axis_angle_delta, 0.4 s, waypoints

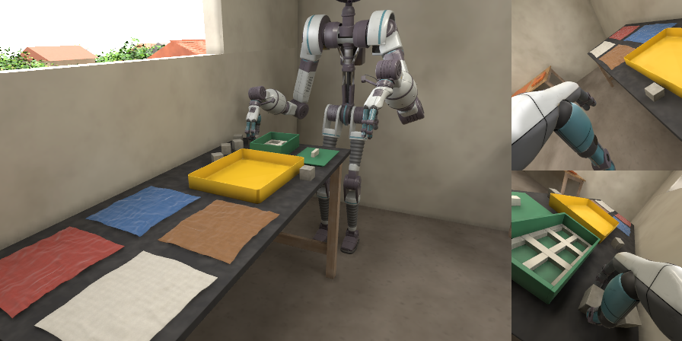R 477 -364 52, 0 0 -100, 99 16 0, 45, tips 21 25 153, 30 90 154, 6 90 154. L 723 350 214, 0 0 -100, -100 0 0, 119, tips 21 13 152, 30 -130 154, 6 -130 154. Base. Camera 2142 700 565, -79 -50 -35, -53 85 -3

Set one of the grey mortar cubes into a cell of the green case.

right position: -0.1 0.0 3.7; gripper: 3.0; thumb: 0.1 1.7 -0.3; index: 0.0 -1.2 -0.3; middle: 0.0 -0.5 -0.2
left position: 0.0 0.0 0.0
base: 0.0 0.0 0.0
